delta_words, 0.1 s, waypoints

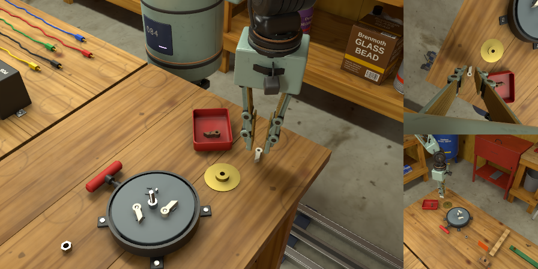R 120 593 584, -1 100 1, -97 -1 25, 24. Camera 660, 0 70 71, 100 1 0

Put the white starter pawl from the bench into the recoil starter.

R down 4 near 1 tipnear 1
